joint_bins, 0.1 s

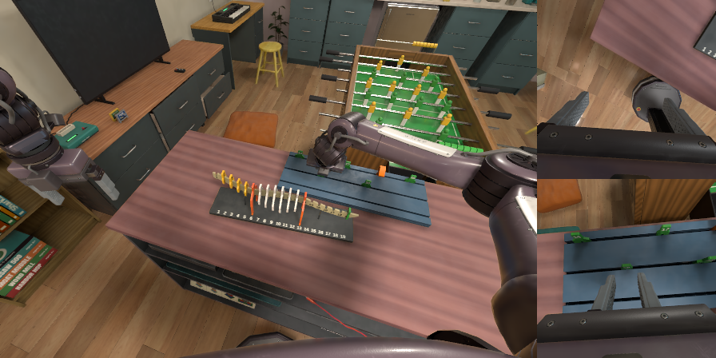R joints 73 41 -85 82 -63 -40 -35, 638 -258 106, 48 -22 -85, -41 -91 0, 32. L joints 136 58 -136 100 -81 21 124, 472 367 266, 0 0 -100, 0 -100 0, 110. Torso joints 830. Base. Head -7 50. Camera 134 -8 677, 64 -7 -77, -11 -99 0

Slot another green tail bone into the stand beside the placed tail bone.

127 126 126 122 134 129 123 74 128 128 128 128 128 128 128 255 128 128 128 128 128 128
